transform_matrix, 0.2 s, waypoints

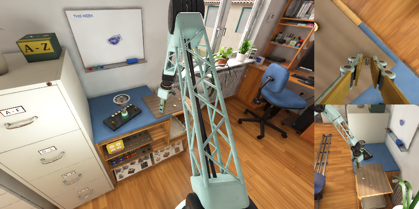R 794 -362 55, 11 6 -99, -50 87 0, 22. Base. Camera 53 164 816, 67 -42 -62, -54 -84 0
matrix: -0.862 -0.495 0.106 0.794 -0.492 0.869 0.055 -0.362 -0.119 -0.004 -0.993 0.055; gripper: 0.022
base: 0.000 0.000 0.000

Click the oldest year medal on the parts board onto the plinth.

matrix: -0.921 -0.377 0.093 0.794 -0.375 0.926 0.044 -0.321 -0.103 0.006 -0.995 0.087; gripper: 0.011
